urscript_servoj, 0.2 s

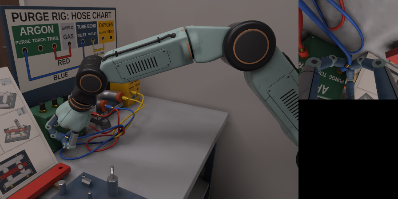R joints -24 23 74 -23 43 -56, 647 219 54, 52 2 -85, -3 100 0, 6, tips 0 -16 133, 7 6 130, -4 8 131. Torso joints 83. Base. Camera 142 628 419, 44 -82 -36, -88 -48 2
servoj([-0.4177, 0.4076, 1.2923, -0.4033, 0.7503, -0.9855])
rq_move(244)
set_thumb([0.000, -0.016, 0.133])
set_index([0.007, 0.006, 0.130])
set_middle([-0.004, 0.008, 0.131])
set_torso([0.083])
set_base([0.000, 0.000, 0.0000])

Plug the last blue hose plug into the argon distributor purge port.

servoj([-0.4272, 0.3891, 1.3577, -0.5247, 0.6435, -0.8760])
rq_move(232)
set_thumb([0.000, 0.008, 0.114])
set_index([-0.016, -0.009, 0.106])
set_middle([0.015, -0.009, 0.106])
